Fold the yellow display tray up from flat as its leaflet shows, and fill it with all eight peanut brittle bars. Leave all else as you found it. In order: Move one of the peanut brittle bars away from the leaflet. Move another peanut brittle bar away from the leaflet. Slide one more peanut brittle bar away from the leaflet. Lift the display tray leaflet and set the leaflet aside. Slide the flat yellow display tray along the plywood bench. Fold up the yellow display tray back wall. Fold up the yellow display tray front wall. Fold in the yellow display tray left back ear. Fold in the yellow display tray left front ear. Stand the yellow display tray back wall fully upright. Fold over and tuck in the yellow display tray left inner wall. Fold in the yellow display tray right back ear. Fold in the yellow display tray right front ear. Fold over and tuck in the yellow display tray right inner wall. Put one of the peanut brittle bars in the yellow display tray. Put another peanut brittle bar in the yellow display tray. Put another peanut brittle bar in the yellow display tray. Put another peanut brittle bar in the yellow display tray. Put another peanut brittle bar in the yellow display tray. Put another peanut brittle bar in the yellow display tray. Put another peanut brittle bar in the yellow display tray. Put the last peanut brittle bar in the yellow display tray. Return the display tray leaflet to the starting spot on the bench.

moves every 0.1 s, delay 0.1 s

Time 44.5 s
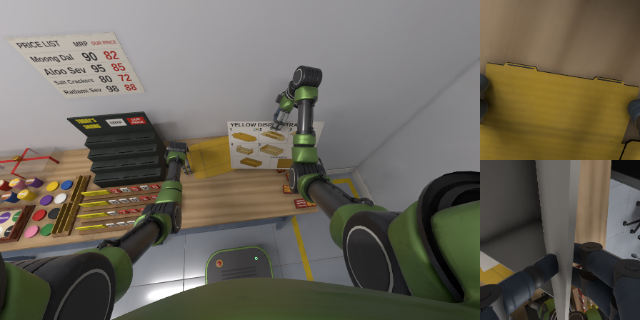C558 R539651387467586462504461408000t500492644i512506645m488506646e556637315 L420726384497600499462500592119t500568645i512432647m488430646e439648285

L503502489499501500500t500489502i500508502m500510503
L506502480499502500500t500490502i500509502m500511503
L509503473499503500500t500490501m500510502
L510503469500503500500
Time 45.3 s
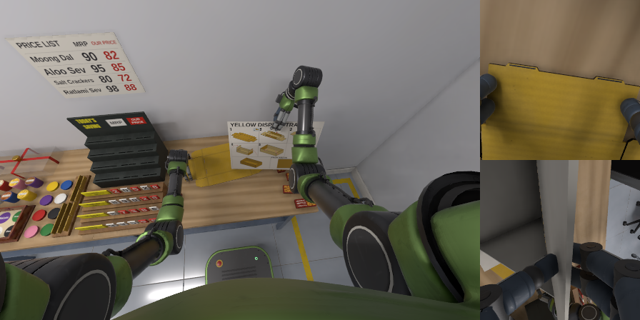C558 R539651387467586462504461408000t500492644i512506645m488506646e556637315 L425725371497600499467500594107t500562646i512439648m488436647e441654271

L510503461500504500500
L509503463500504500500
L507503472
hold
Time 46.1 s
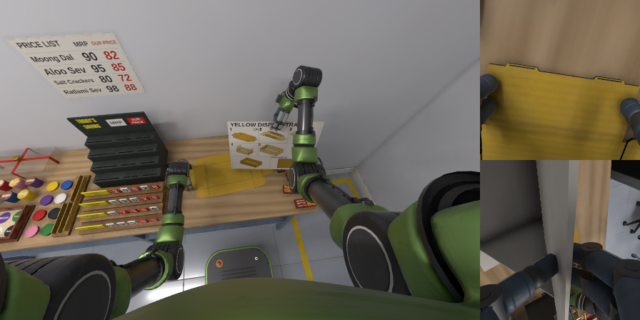C558 R539651387467586462504461408000t500492644i512506645m488506646e556637315 L429725358497600499471500596107t500562647i512439648m488436647e443659256

L502503485500501500500
L505503473500502500500
L507503462500503500500
L508503458500503500500
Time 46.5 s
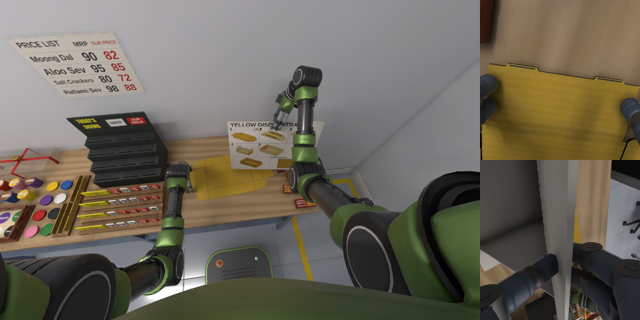C558 R539651387467586462504461408000t500492644i512506645m488506646e556637315 L430725353497600499472500596107t500562647i512439648m488436648e444659252

L507503456500503500500
L507503456
L507503456499503500500
L507503457
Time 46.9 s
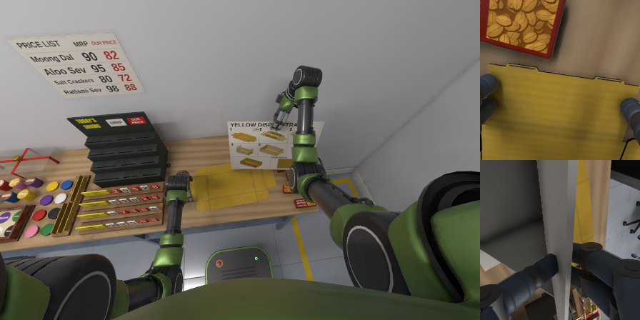C558 R539651387467586462504461408000t500492644i512506645m488506646e556637316 L432726342497600499475500597107t500562647i512439648m488436648e445660239

L506504456500502500500
L506504456500502500500
L506504455500502500500
L506503456500503500500
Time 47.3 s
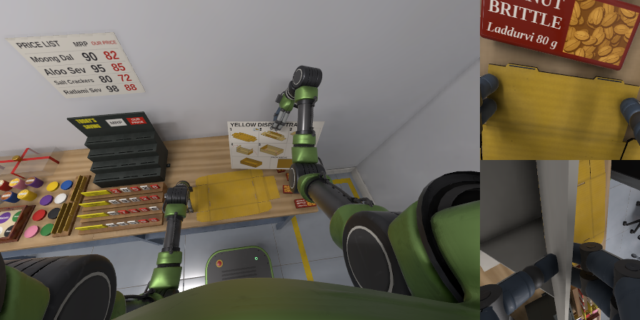C558 R539651387467586462504461408000t500492644i512506645m488506646e556637316 L434726328497600499477500597106t500562647i512440648m488437648e446659226

L505503456
L505503456500502500500
L505504457500502500500
L504504459500502500500
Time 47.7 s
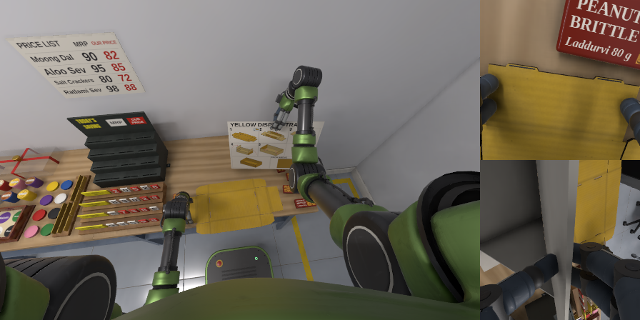C558 R539651387467586462504461408000t500492644i512506645m488506646e556637316 L436726313497600499480500598106t500562647i512440648m488437648e446656212

L503503470
L501503482
hold
hold
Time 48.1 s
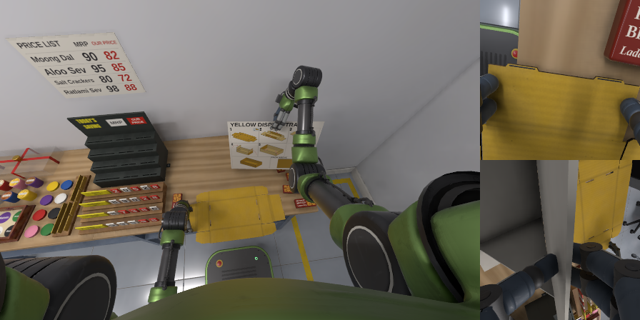C558 R539651387467586462504461408000t500492644i512506645m488506646e556637316 L437726305497600499481500598106t500562647i512440648m488437648e446653204

hold
hold
R485498497500499500500 L500497497t500493501i500503501m500505501
R470499496 L500490497t500498500i500499500m500501500
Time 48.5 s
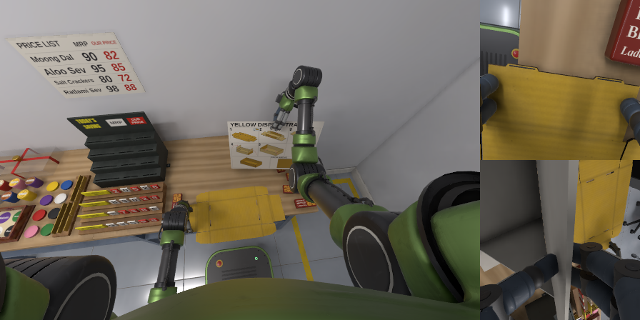C558 R539651387467586462504461408000t500492644i512506645m488506646e556636316 L437726305497600499481500598106t500562647i512440648m488437648e446653203

R454499495500498500500 L500481497500501500500t500504499i500495499m500497499
R446498495500497500500 L499473499500500500500t500507499i500494499m500496499
R442498494500497500500 L501469502500494499500
R441498494500497500500 L503469507500486497500i500497499
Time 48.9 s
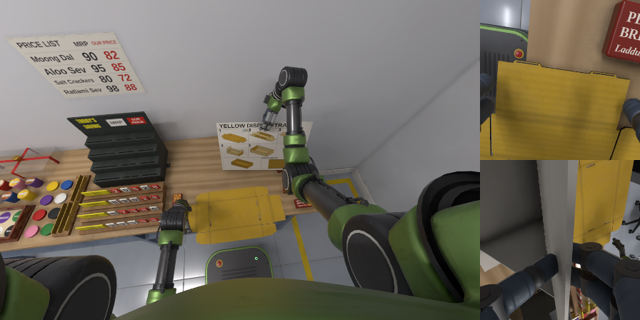C558 R524651386468586461506461408000t500492644i512506645m488506646e550637315 L437719304497600499481500598113t500566646i512435647m488435647e447652202

R441499494500497500500 L506476512500476494500
R441499495500497500500 L508485516500469493500
R441500494500497501500 L509492518501464492500
R441501494 L510495519501463492500
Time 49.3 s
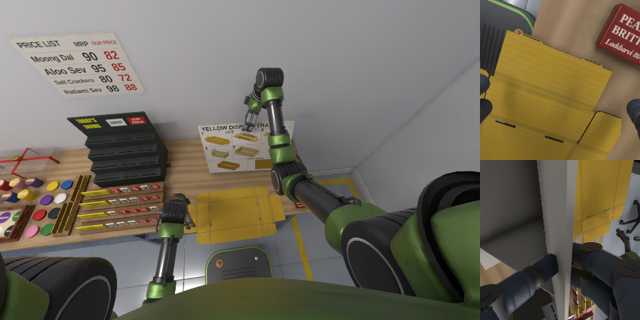C558 R505651384470586459509460409000t500492644i512506645m488506646e541636316 L440712309504600499455503589117t500568646i512433647m488433647e445654206

R441502494500498501500 L510495519501462491500
R441503494 L510495519501462491500
R442505494 L510496518500462491500
R443507494501500500500 L510496518500462492500
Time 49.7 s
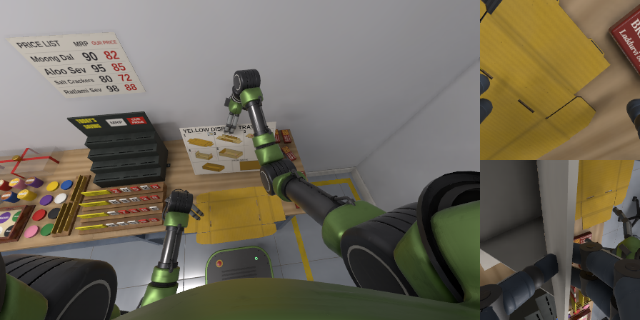C558 R485653383471586458511460409000t500492644i512506645m488506646e532633315 L443711315513599504422508562117t500568646i512433647m488433647e443657214

R449507494 L511496519500462492500
R457506495 L511496519500463492500
R473503497 L511495518501463491500
R487501498500500500500 L510496516501465492500
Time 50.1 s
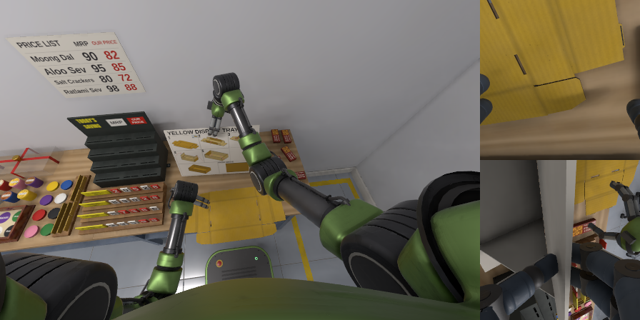C558 R470655381471586459511460409000t500492644i512506645m488506646e524630315 L446710321519598510406516529117t500568646i512433647m488433647e444659224

L507496511500475494500
L504498506
hold
L501499500500499500500
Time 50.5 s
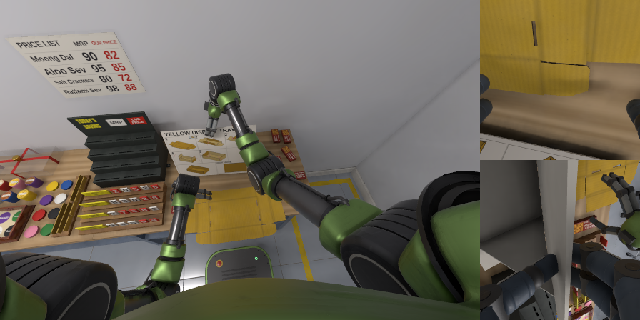C558 R466656381471586459511460409000t500492644i512506645m488506646e522629315 L448709326522596517403523498117t500568646i512433647m488433647e444660230

hold
hold
hold
hold
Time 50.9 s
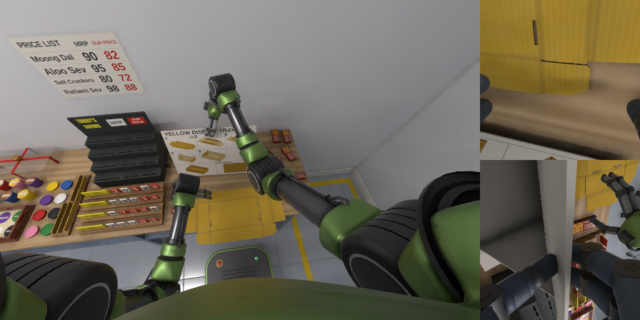C558 R466656381471586459511460409000t500492644i512506645m488506646e522629315 L449709326522596517403523497117t500568646i512433647m488433647e444660231

R502498499 L502500499
hold
L502500499
hold
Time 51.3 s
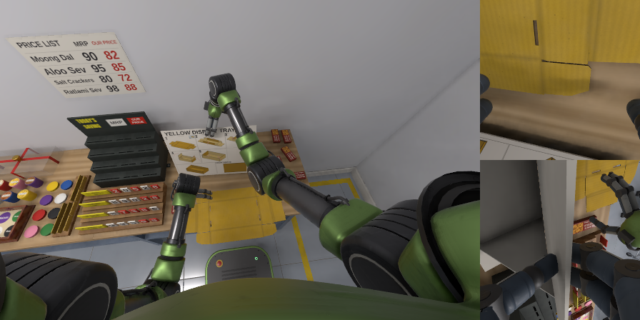C558 R466655381471586459511460409000t500492644i512506645m488506646e522629315 L449709326522596517403523497117t500568646i512433647m488433647e444660231

hold
R501505499 Lt500492500i500508500m500508500
R501512499 Lt500489500i500512500m500512500
R501517502 Lt500489500i500512500m500511500
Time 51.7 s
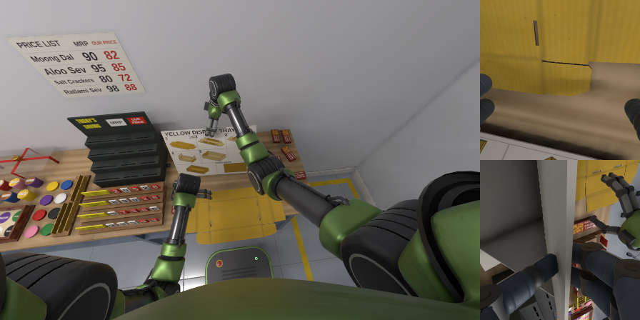C558 R467656381471586459511460409000t500492644i512506645m488506646e523629315 L449709326522596517403523497108t500563646i512437647m488438647e444660231

R501516506 Lt500490500i500512500m500511500
R500513512 Lt500489500i500512500m500512500
R499509516 Lt500489500i500512500m500511500
R498508519 Lt500490500i500512500m500512500
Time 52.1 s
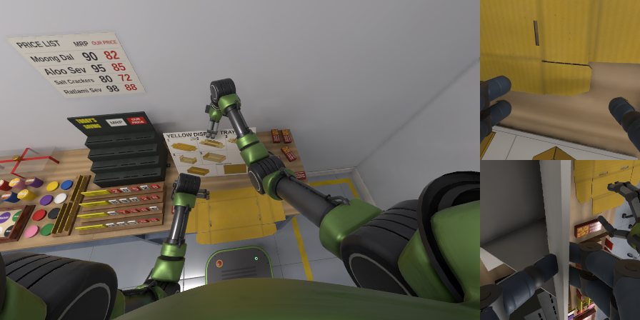C558 R466661383471586459511460409000t500492644i512506645m488506646e523629315 L449709326522596517403523498084t500552646i512451647m488450647e444660231

R498507521 Lt500489500i500512500m500512500
R498507521 Lt500489500i500512500m500512500
R498507521 Lt500488500i500512500m500512500
R498507519 Lt500488500i500512500m500512500
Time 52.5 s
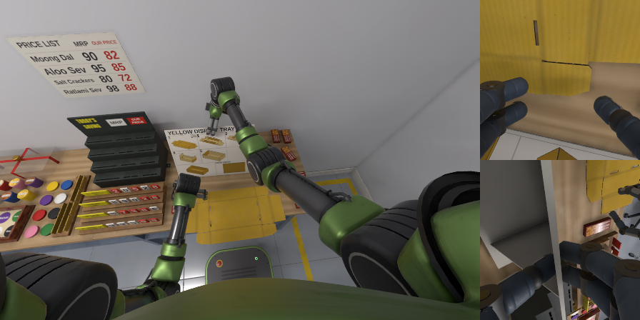C558 R466665390471586458512460409000t500492644i512506645m488506646e522624320 L449709326522596517403523498056t500538646i512465647m488464647e444660231

R499507517 Lt500487500i500511500m500511500
R499507514 Lt500496498i500503499m500503499
R499506511 Lt500496500i500503500m500503500
R500504507 Lt500496499i500502499m500503499
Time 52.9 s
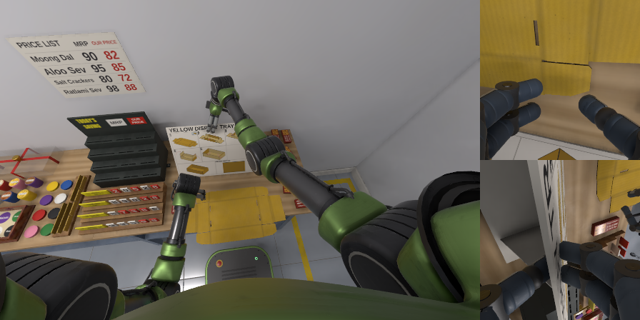C558 R465668397471586458512460409000t500491645i512506645m488505646e520616325 L449709326522596517403523498031t500525645i512477646m488476646e444660231

Lt500492498i500506499m500506499
Lt500499500i500501500m500501500
Lt500496499i500503499m500503499
Lt500502501i500499501m500499501
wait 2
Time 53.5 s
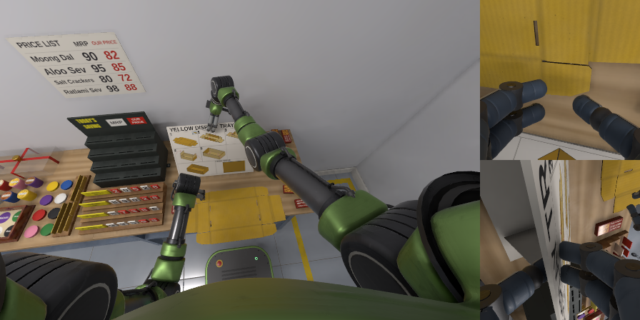C558 R464668399471586459511460409000t500491645i512506645m488505645e520613327 L449709326522596517403523498024t500521645i512480646m488479646e444660231

hold
R500500497
hold
Rm500483491
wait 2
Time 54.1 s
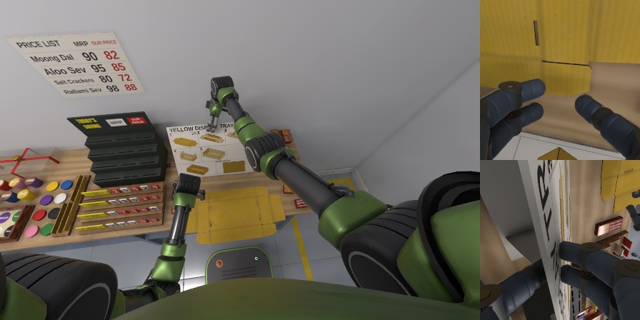C558 R464669398471586459511460409000t500491645i512506645m488505645e520614327 L449709326522596517403523498025t500522645i512479647m488479647e444660231

Rt500510496i500492496m500491496
R501498499t500500499i500499500m500499500
Rt500499500i500501500m500501500
Rt500498500i500503500m500503500
Rt500497500i500504500m500504500
Rt500493500i500508500m500510500
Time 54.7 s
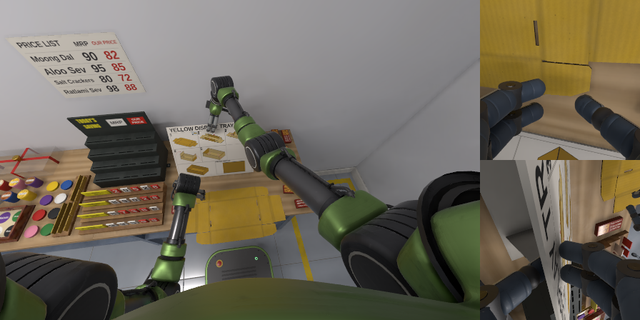C558 R464669398471586459511460409003t500488645i512508645m488507646e520614327 L449709326522596517403523498025t500522645i512479647m488479647e444660231

Rt500484500i500517501m500518501
Rt500478500i500524501m500524501
Rt500482500i500520501m500520500
hold
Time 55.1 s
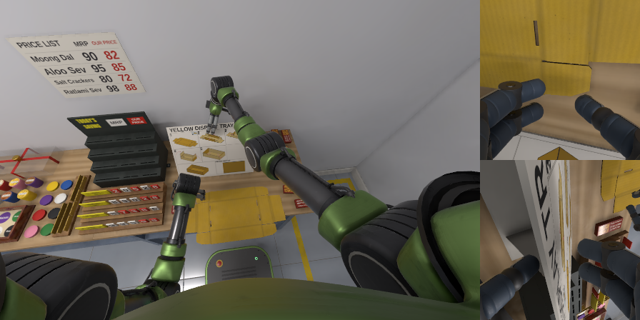C558 R464668398471586459511460409041t500470646i512527647m488527647e520614327 L449709326522596517403523498025t500522645i512479647m488479647e444660231

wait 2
Rm500501500
R501498499i500501500
R500493502
R500484507
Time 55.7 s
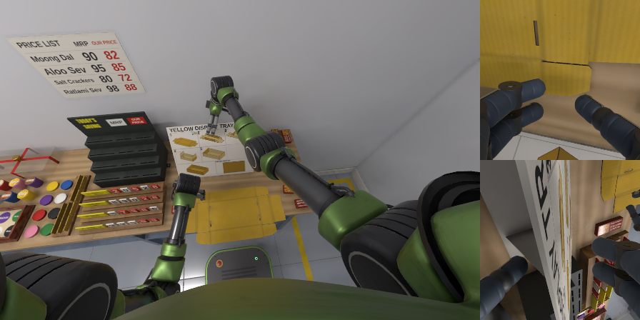C558 R464668398471586459511460409055t500463645i512535647m488535646e520613327 L449709326522596517403523498025t500522645i512479647m488479647e444660231

R500475511
R499468513
R503463508501501498500
R511458499503503496500
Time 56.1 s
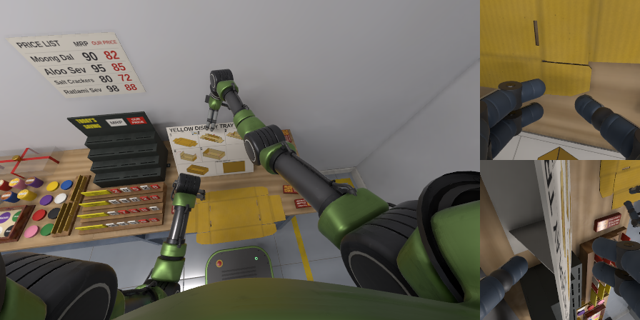C558 R464662402471586459511460409055t500463645i512536647m488535646e519607330 L449709326522596517403523498025t500522645i512479647m488479647e444660231

R522461485504509493500
R534473469502516491500
R542487457500522491500
R546505449498527492500
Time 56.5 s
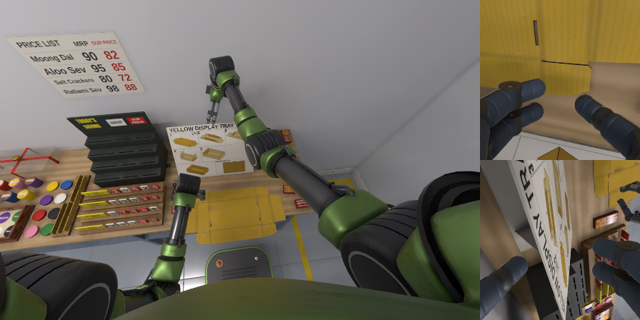C558 R470650399473589464501463407055t500463645i512536647m488535646e521614326 L449709326522596517403523498025t500522645i512479647m488479647e444660231

R547520446497530493500
R546534447496532495500
R544542449497532496500
R543548452498531497500
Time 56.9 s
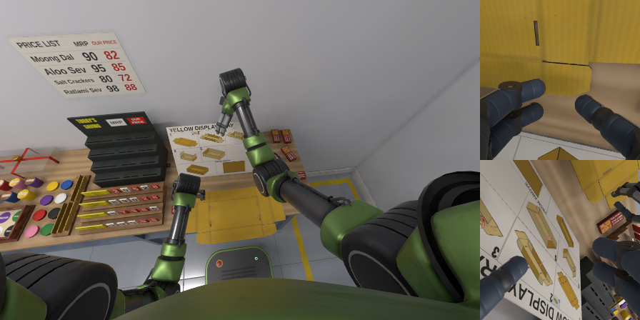C558 R482653385470591471473463411055t500463645i512536647m488535646e528634312 L449709326522596517403523498025t500522645i512479647m488479647e444660231

R542551454499529497500
R542553455499528497500
R541553456500527496500
R541553457501526496500
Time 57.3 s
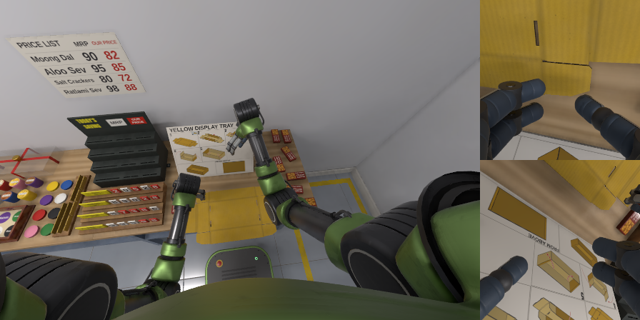C558 R496668370465592481442463427055t500463645i512536647m488535646e538650293 L449709326522596517403523498025t500522645i512479647m488479647e444660231

R541552457503525496500
R541551456503524496500
R541550455504523495500
R540548454503522494500
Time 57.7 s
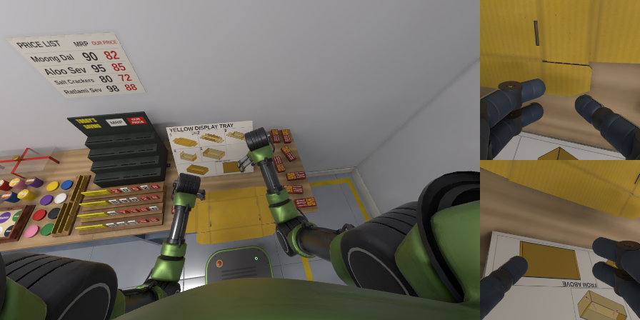C558 R511688355465594496420467450055t500463645i512536647m488535646e547658272 L449709326522596517403523498025t500522645i512479647m488479647e444660231

R539545455503521494500
R534539460503518494500
R527530468502514495500
R516519480501509497500
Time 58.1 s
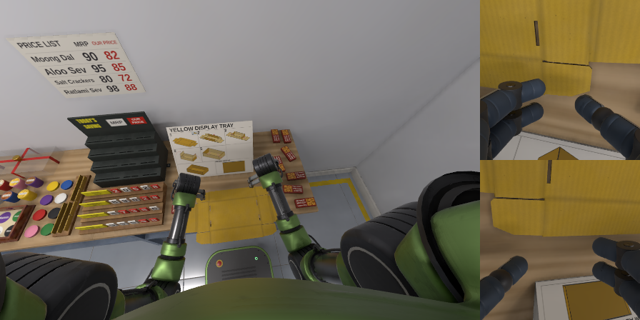C558 R524704341471595507408474470055t500463645i512536647m488535646e555660252 L449709326522596517403523498025t500522645i512479647m488479647e444660232

hold
hold
hold
hold
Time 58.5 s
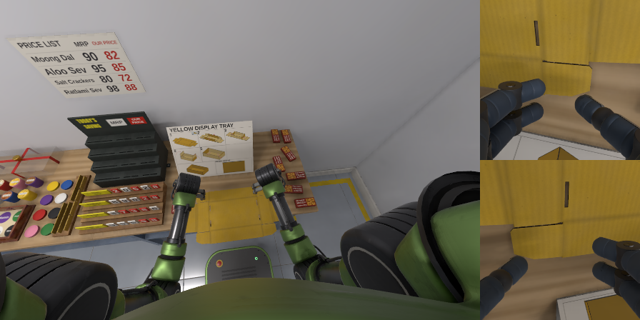C558 R528709337474596510405477477055t500463645i512536647m488535646e557660247 L449709326522596517403523498025t500522645i512479647m488479647e444660232

hold
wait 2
R500499500
hold
hold
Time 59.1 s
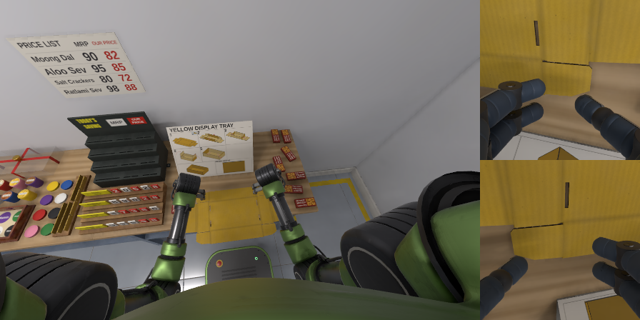C558 R528709336474596510405477477055t500463645i512536647m488535646e557660247 L449709326522596517403523498025t500522645i512479647m488479647e444660232

hold
hold
R500496499e500497500 L500496499e500497500
R500489499e500489500 L500489499e500489500
R500480499e500481500 L500480499e500481500
